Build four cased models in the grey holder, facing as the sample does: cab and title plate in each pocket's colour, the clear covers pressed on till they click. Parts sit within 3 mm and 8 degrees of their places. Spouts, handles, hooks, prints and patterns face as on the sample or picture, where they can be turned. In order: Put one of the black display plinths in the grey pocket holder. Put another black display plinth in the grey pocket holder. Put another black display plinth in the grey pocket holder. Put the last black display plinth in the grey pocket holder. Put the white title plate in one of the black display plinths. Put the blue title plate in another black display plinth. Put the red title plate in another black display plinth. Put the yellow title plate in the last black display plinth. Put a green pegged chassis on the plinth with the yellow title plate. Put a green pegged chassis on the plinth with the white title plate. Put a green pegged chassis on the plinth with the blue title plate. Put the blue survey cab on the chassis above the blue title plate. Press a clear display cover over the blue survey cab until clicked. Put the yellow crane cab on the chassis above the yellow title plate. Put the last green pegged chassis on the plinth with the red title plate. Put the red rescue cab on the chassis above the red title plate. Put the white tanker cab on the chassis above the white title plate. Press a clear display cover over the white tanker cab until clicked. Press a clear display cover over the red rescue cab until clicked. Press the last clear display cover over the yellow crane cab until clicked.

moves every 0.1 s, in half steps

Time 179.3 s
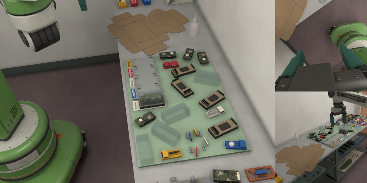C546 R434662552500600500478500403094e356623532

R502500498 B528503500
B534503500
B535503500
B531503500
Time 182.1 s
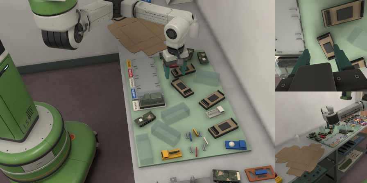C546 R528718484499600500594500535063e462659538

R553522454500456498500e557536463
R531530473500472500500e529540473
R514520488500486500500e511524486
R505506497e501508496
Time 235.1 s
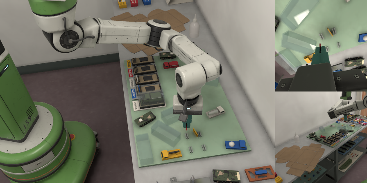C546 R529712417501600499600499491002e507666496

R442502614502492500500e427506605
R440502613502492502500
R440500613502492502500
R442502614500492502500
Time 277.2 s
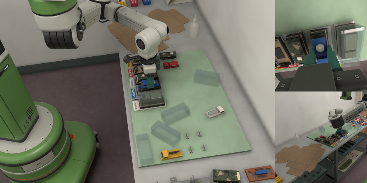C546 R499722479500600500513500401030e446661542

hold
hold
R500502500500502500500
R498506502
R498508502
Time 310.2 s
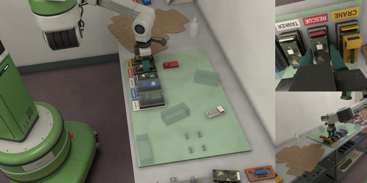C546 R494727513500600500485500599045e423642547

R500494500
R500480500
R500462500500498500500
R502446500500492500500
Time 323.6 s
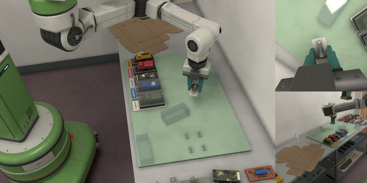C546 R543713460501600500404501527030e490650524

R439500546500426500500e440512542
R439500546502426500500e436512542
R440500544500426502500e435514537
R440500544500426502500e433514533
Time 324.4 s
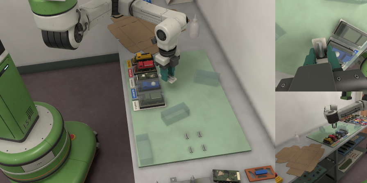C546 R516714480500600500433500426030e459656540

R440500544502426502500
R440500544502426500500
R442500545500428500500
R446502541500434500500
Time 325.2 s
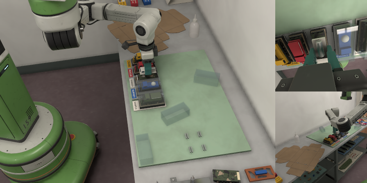C546 R496719496500600500513500401030e428665542

R498522502500498500500
hold
R500500500
hold
R500500500
R502502500
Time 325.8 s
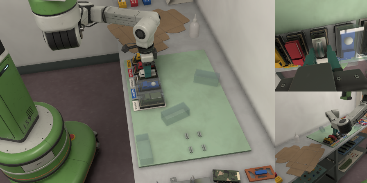C546 R496722496500600500514500401030e427666542

R502506500
R500508500
R500510500
R500510500
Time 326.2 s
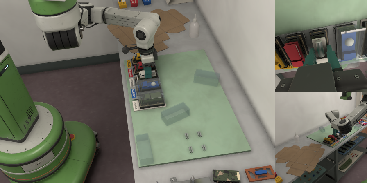C546 R496724496500600500514500401030e427667541

R500512500
R500510500
hold
hold
R500504500
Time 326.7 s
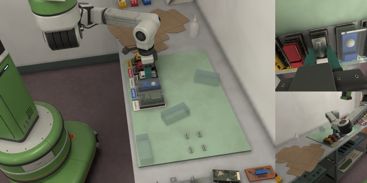C546 R496724496500600500514500401030e427668541

R500502500502500500510
R500500500502500500509
hold
hold
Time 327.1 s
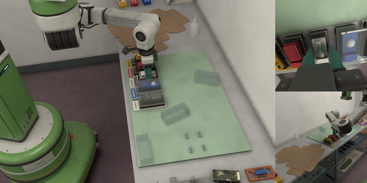C546 R496725496500600501514501401040e427668541

R500496500
R500482502
R500464500
R500452498
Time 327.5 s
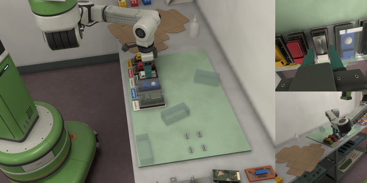C546 R496719496500600501514501401039e428666542

R504448490500498500500
R513466472500496500500
R525486451500492500522e563496499
R537498425500486500500e596482498
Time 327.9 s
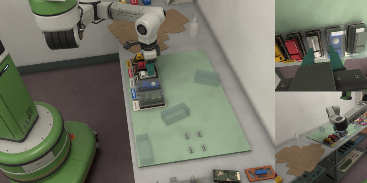C546 R500713488500600501519501402039e436663542

R547500405500482500500e622490485
R553500391500482500500e636512465
R554500388498480500500e640496455
R554500386498480500500e638490443
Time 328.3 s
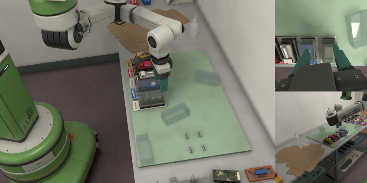C546 R511713465499600501532501405061e465662536

R556502388500480498500e626504430
R550512397500482498500e602520426
R542522412498484500500e577524432
R531532438498488500500
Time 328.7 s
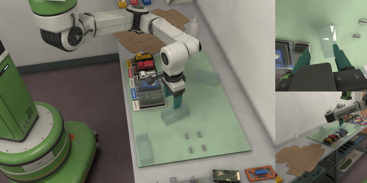C546 R521717444499600501544501410061e488664521

R519534463500494498500
R509522483500498498500
R503508494
hold
hold
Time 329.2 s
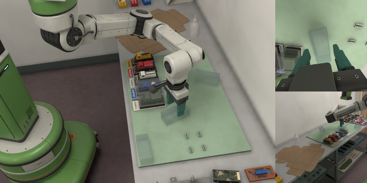C546 R523721441500600501546501411061e491668516

R500514502498500500500
R500526500
R500530500
R500528500500500500475
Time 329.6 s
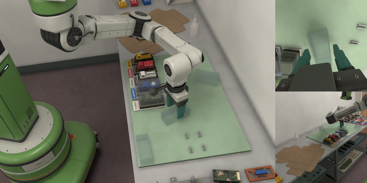C546 R523725441500600500546500411061e489670516

R500518500
R500508500
hold
hold
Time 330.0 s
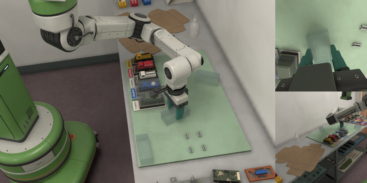C546 R523728441500600500546500411047e489672516

hold
R500482500
R497460504
R494436513500502500500e504466515
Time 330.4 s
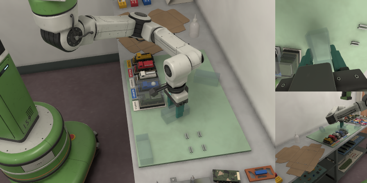C546 R523724441500600500546500411047e489670516

R486418524500504500500e497452528
R473412550500508500500e477434551
R461420574500514502500e451420573
R451448597500518502500e417436579
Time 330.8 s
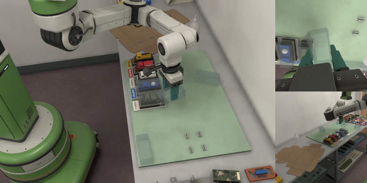C546 R518707451500600500540500408047e484656527

R443476606500518500500e387464578
R440492611500518500500
R440496611500520502500
R443498610502520502500
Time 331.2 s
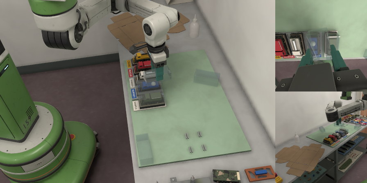C546 R505703475500600499527499404047e457651542

R446502604502518500500
R455518586502516500500e388490515
R467534563500512500500e416498504
R482540535500506500500e452512498
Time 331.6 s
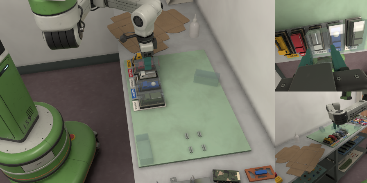C546 R496707494500600500515500401047e432649546

R491538515500502500500
R497524504
hold
hold
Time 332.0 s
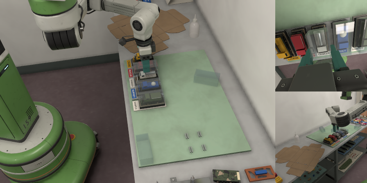C546 R495712496500600500514500401047e429652546

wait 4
R500500498
hold
hold
hold
R500506500
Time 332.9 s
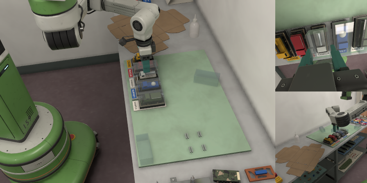C546 R495713495500600500514500401047e429652546

R500516500
R502524500502502500500
R502530502
R500532500
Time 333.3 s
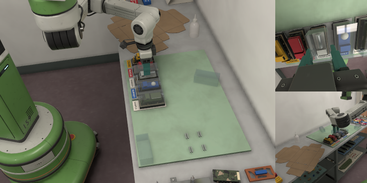C546 R495718496500600500513500401047e429655545

R500528500
R500522500
R500516502
R500512500
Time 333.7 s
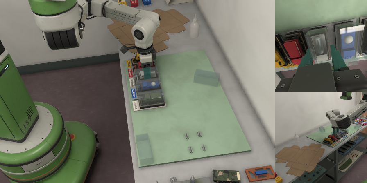C546 R495723496500600500513500401047e429658544

R500510500
R500508500
R500508500
R500510500
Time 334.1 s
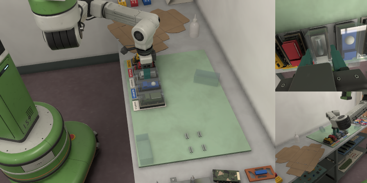C546 R495724496500600500513500401047e428659544

R500512500
hold
hold
R500506500
R500502500500500500510
R500500500500500500509
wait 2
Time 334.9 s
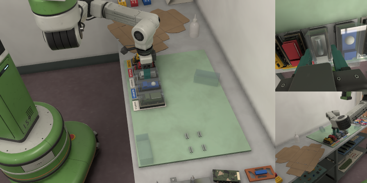C546 R495724496500600500513500401055e428659544

hold
hold
R500496500
R500480500
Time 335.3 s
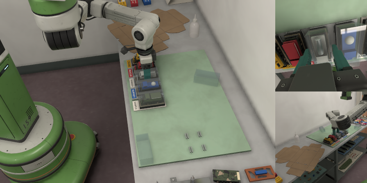C546 R495723496500600500513500401056e428659544

R500460498
R499442494500502500500
R498436487500506500500e515462509
R498456465500516500500e534470506
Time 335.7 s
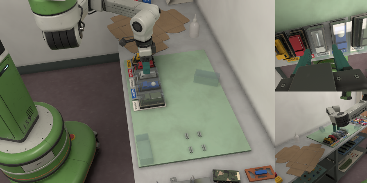C546 R495711494500600500510500400056e430653546

R499484437500530500506
R498498404500544500500
R496500382500554500500
R496500369500560502500
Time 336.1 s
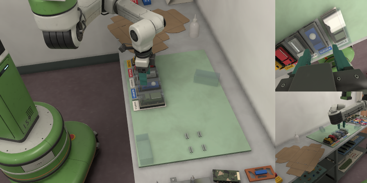C546 R494711472500600500475500403062e448653544

R496500367500562500500
R496500367500560500500e661512428
R496498367498560500500
R496498367498562500500
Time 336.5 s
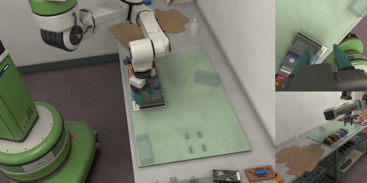C546 R493710443500600500435500424062e482656528

R496500367500562500500
R496500367500560500500
R496504367498560502500e597502358
R497520378498556502500e573502371
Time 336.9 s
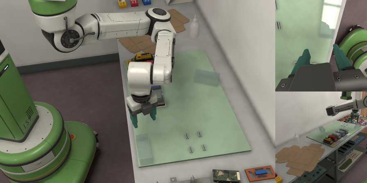C546 R492711415500600500408500461062e508658499

R496538394498550500500
R497546422498536500500
R500544453498522498500
R499526480
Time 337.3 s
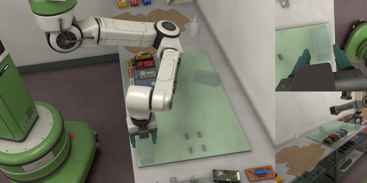C546 R492721400500600500401500483062e515661480

R501508494500502500500
hold
hold
R500512500
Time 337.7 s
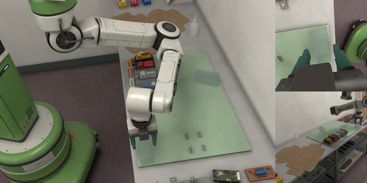C546 R492721400500600500401500484062e515662479

R500526500
R500532500498500500500
R500528502498500500474
R500518502
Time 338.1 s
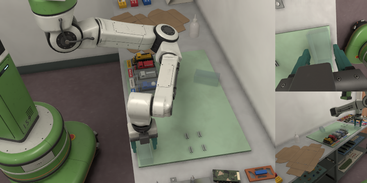C546 R492727400500600499401500484062e514665480

R500508500
hold
hold
hold
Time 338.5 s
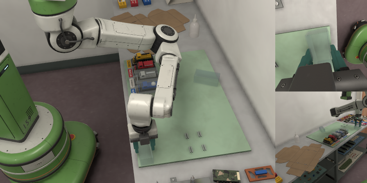C546 R492728400500600499401500483047e514666480

hold
R500482514500496500500
R501462531500488500500
R500438557500478500500
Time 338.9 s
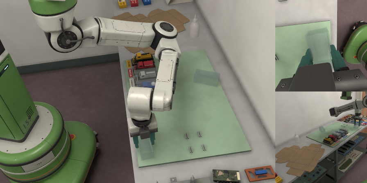C546 R492723405500600499403500477047e513664483

R500422581502468500500e482454582
R498426603502458500500
R500442618502454500500
R499468624500452500500
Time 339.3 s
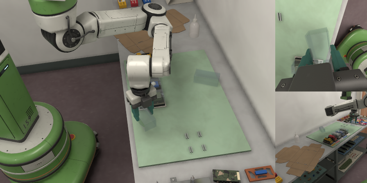C546 R492708427501600499414500449047e505656506

R499488624502452500500
R499498624502452502500
R499500624502452502500e362482608
R499500624500452500500e350478592
